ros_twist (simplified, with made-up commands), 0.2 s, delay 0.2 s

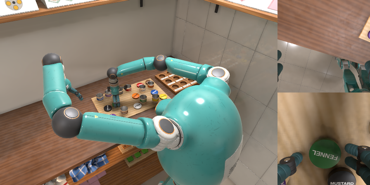R 556 9 35, -1 0 -100, -82 57 0, 67, tips 0 -42 145, 12 41 146, -12 42 147. L 460 368 312, 0 0 -100, 0 -100 0, 126, tips 0 75 145, 12 -74 147, -12 -74 147. Base. Camera -243 616 938, 53 -55 -64, -73 -69 -1

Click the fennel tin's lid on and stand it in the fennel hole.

right_twist: {linear: {x: 0.000, y: 0.000, z: -0.013}, angular: {x: 0.00, y: 0.00, z: 0.00}}
right_gripper: {position: 0.057}
right_thumb: {thumb_x: 0.000, thumb_y: 0.012, thumb_z: 0.000}
right_index: {index_x: 0.000, index_y: -0.011, index_z: 0.000}
right_middle: {middle_x: 0.000, middle_y: -0.014, middle_z: 0.002}
left_twist: {linear: {x: 0.000, y: 0.000, z: 0.000}, angular: {x: 0.00, y: 0.00, z: 0.00}}
left_gripper: {position: 0.126}
left_thumb: {thumb_x: 0.000, thumb_y: 0.000, thumb_z: 0.000}
left_index: {index_x: 0.000, index_y: 0.000, index_z: 0.000}
left_middle: {middle_x: 0.000, middle_y: 0.000, middle_z: 0.000}
cmd_vel: {linear: {x: 0.000, y: 0.000}, angular: {z: 0.00}}
